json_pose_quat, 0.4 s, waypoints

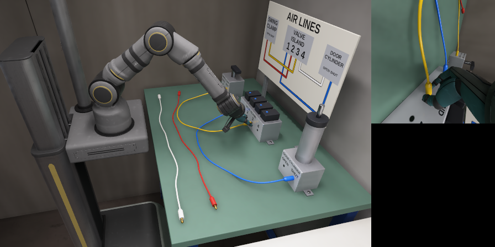R 592 -51 44, 75 -12 -65, 0 98 -18, 10, tips 15 24 104, 13 57 105, 6 36 58. Base. Camera 154 -848 655, 17 80 -58, 98 -21 0
{"arm": {"position": [0.592, -0.051, 0.044], "rotation": [0.412, -0.035, 0.907, -0.081], "gripper": 0.010, "thumb": [0.015, 0.024, 0.104], "index": [0.013, 0.057, 0.105], "middle": [0.006, 0.036, 0.058]}, "base": [0.000, 0.000, 0.000]}

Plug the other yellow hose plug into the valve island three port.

{"arm": {"position": [0.588, -0.051, 0.042], "rotation": [0.412, -0.034, 0.907, -0.082], "gripper": 0.013, "thumb": [0.012, 0.021, 0.104], "index": [0.013, 0.058, 0.105], "middle": [0.006, 0.036, 0.061]}}
